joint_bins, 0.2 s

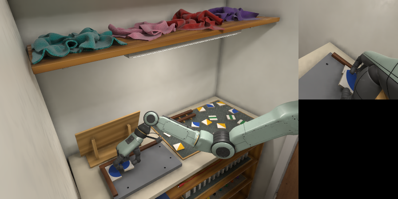R joints -45 44 69 34 -79 -44, 496 617 51, -2 18 -98, -6 98 18, 27, tips 22 25 129, 22 88 130, 8 54 76, -14 52 67. Torso joints 531. Camera -152 783 769, 79 -38 -48, -46 -89 -6

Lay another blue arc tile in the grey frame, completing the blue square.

126 129 123 128 133 127 26 128 128 128 128 128 128 128 128 128 128 128 128 128
